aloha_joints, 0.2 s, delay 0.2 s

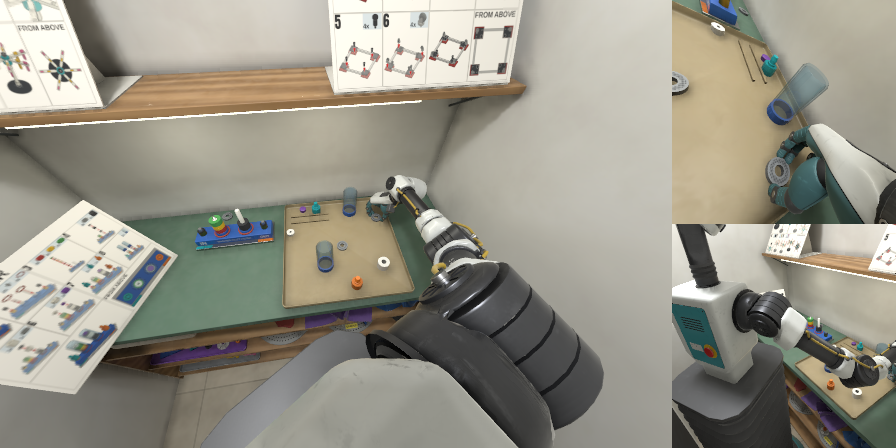R joints 17 46 57 69 -54 -45, 444 -574 18, 0 0 -100, 98 21 0, 36, tips 15 19 124, 24 71 125, 6 69 125, -10 41 65, -21 39 59. Torso joints 442. Base. Head -38 50. Camera 52 -53 720, 50 -39 -77, -62 -79 0
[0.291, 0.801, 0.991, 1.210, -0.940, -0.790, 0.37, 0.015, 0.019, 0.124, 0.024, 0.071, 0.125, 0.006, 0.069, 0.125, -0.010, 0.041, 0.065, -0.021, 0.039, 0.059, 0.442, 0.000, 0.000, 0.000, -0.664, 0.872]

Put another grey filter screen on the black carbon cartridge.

[0.231, 0.853, 1.112, 1.220, -0.956, -0.691, 0.21, 0.016, 0.024, 0.123, 0.023, 0.070, 0.125, 0.006, 0.068, 0.125, -0.010, 0.041, 0.061, -0.021, 0.040, 0.055, 0.442, 0.000, 0.000, 0.000, -0.664, 0.872]
